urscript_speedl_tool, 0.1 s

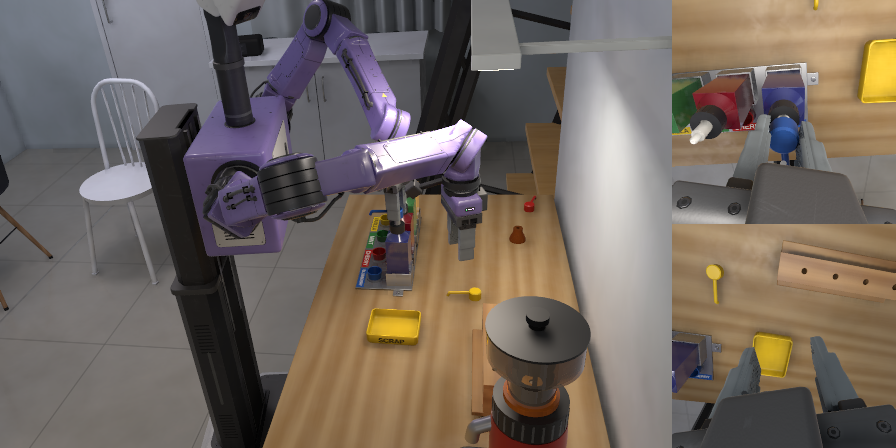R 177 672 1012, 0 100 0, 15 0 -99, 50. L 70 710 1231, 2 100 0, -44 1 -90, 27. Base. Camera 905, -5 51 86, 100 10 0

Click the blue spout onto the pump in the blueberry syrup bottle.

speedl(in_tool([0.000, 0.000, 0.000, 0.00, 0.00, 0.00]), a=5) # right
rq_move(119) # right
speedl(in_tool([-0.001, -0.002, -0.033, 0.00, 0.00, 0.00]), a=5) # left
rq_move(254) # left
set_base([0.000, 0.000, 0.00])
